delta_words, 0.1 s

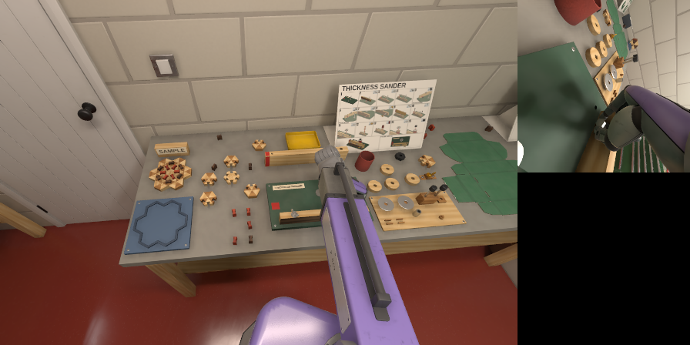R 346 782 443, 4 87 -49, 100 0 9, 0, tips 15 35 121, 16 63 122, 6 34 82, -8 30 74, -17 31 65. Base. Camera 829, 0 80 60, 100 0 0

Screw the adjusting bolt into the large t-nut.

R left 2 down 1 tipaway 4 ccw 1 tipright 23t502511496i501489497m500499496r500499496l501499496 B500500500
